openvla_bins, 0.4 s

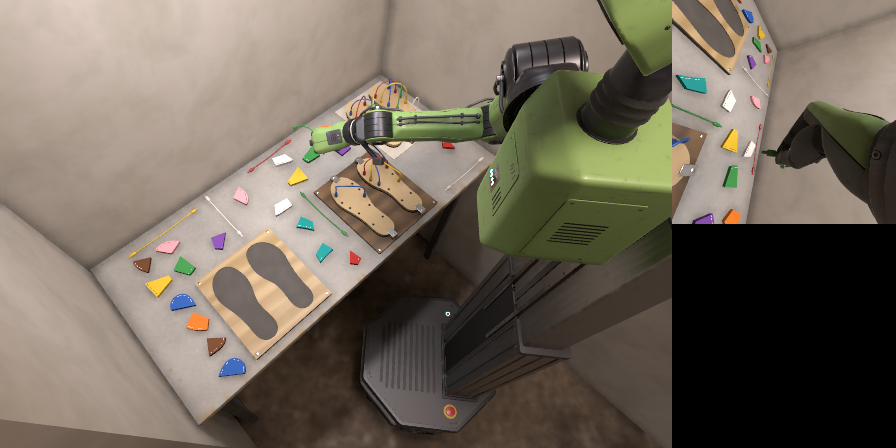R -40 -217 1151, -22 -15 96, -96 23 -18, 0, tips 14 39 125, 16 53 126, 6 44 67, -10 41 60. Base. Camera 1105, 1 -49 -87

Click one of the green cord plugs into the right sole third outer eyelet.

127 129 128 128 128 128 0 128 128 128 128 128 128 128 128 128 128 128 128 128 128 153
